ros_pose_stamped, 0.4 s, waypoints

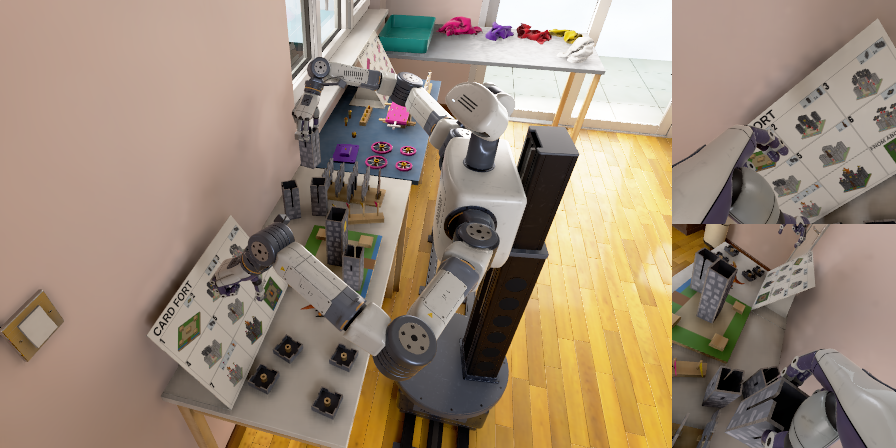R 565 -351 288, -1 -1 -100, 35 94 -1, 49, tips 15 13 124, 24 78 125, 6 78 125, -10 42 56, -22 42 51. L 599 367 272, 0 0 -100, -99 13 0, 74, tips 15 -3 124, 24 -91 126, 7 -91 125, -10 -40 66, -21 -39 59. Base. Camera 276 1000 1060, 11 -75 -65, -99 -13 -2
right_pose: {position: {x: 0.5651, y: -0.3508, z: 0.2876}, orientation: {x: -0.179, y: -0.984, z: 0.004, w: 0.002}}
right_gripper: {position: 0.0493}
right_thumb: {thumb_x: 0.0152, thumb_y: 0.0132, thumb_z: 0.1242}
right_index: {index_x: 0.0236, index_y: 0.0775, index_z: 0.1252}
right_middle: {middle_x: 0.0063, middle_y: 0.0776, middle_z: 0.1255}
right_ring: {ring_x: -0.0103, ring_y: 0.0424, ring_z: 0.0560}
right_little: {little_x: -0.0219, little_y: 0.0417, little_z: 0.0508}
left_pose: {position: {x: 0.5993, y: 0.3665, z: 0.2718}, orientation: {x: -0.658, y: 0.753, z: 0.000, w: 0.001}}
left_gripper: {position: 0.0737}
left_thumb: {thumb_x: 0.0150, thumb_y: -0.0026, thumb_z: 0.1243}
left_index: {index_x: 0.0235, index_y: -0.0913, index_z: 0.1255}
left_middle: {middle_x: 0.0066, middle_y: -0.0913, middle_z: 0.1254}
left_ring: {ring_x: -0.0097, ring_y: -0.0397, ring_z: 0.0661}
left_little: {little_x: -0.0214, little_y: -0.0387, little_z: 0.0592}
base: {forward: 0.0000, left: 0.0000, turn_left: 0.000}

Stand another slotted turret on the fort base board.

right_pose: {position: {x: 0.5435, y: -0.1977, z: 0.2814}, orientation: {x: -0.138, y: -0.990, z: 0.001, w: 0.002}}
right_gripper: {position: 0.0348}
right_thumb: {thumb_x: 0.0158, thumb_y: 0.0216, thumb_z: 0.1235}
right_index: {index_x: 0.0228, index_y: 0.0733, index_z: 0.1254}
right_middle: {middle_x: 0.0062, middle_y: 0.0725, middle_z: 0.1245}
right_ring: {ring_x: -0.0105, ring_y: 0.0426, ring_z: 0.0559}
right_little: {little_x: -0.0212, little_y: 0.0409, little_z: 0.0513}
left_pose: {position: {x: 0.5995, y: 0.3666, z: 0.2716}, orientation: {x: -0.658, y: 0.753, z: 0.000, w: 0.001}}
left_gripper: {position: 0.0736}
left_thumb: {thumb_x: 0.0151, thumb_y: -0.0023, thumb_z: 0.1242}
left_index: {index_x: 0.0235, index_y: -0.0915, index_z: 0.1255}
left_middle: {middle_x: 0.0066, middle_y: -0.0915, middle_z: 0.1255}
left_ring: {ring_x: -0.0097, ring_y: -0.0397, ring_z: 0.0662}
left_little: {little_x: -0.0213, little_y: -0.0388, little_z: 0.0591}
